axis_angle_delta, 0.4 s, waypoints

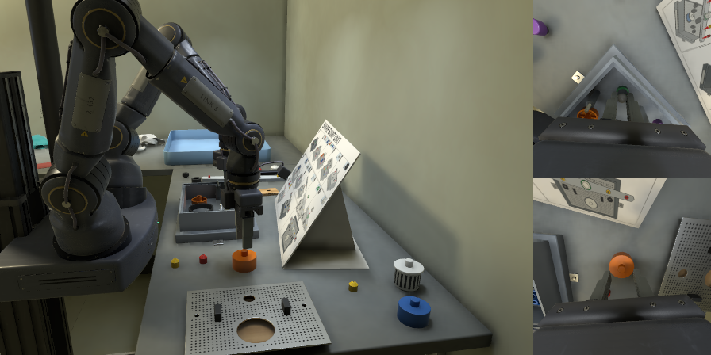R 392 -229 71, 0 0 -100, 18 -98 0, 40. L 392 98 61, 0 0 -100, 64 -77 0, 15. Base. Camera 309 -995 451, 16 94 -30, 99 -17 1

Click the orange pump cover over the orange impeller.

right position: 0.1 0.1 -2.9
left position: 0.1 0.0 -1.3; rotation: 0.77 -0.04 0.64 0.6; gripper: 0.0
base: 0.0 0.0 0.0
